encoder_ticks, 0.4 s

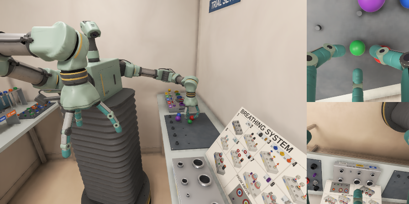R joints 5 121 3 110 -91 105 76, 330 -464 336, 0 0 -100, 0 100 0, 142, tips 0 -82 147, 71 41 147, -71 41 147. L joints 71 37 -74 88 -144 114 133, 545 223 55, 0 1 -100, -53 85 0, 43, tips 0 29 146, 26 -15 146, -26 -15 146. Torso joints 365. Base. Camera 635 -763 583, -31 87 -39, 95 31 -5
2104,3426,2081,3303,1014,3238,2912,142,0,-82,147,71,41,147,-71,41,147,2851,2465,1201,3046,415,3343,3562,43,0,29,146,26,-15,146,-26,-15,146,365,0,0,2048

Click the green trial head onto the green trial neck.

2104,3426,2081,3303,1013,3239,2911,142,0,-82,147,71,41,147,-71,41,147,2807,2455,1205,3022,402,3297,3570,43,0,29,146,25,-14,146,-26,-15,146,365,0,0,2048
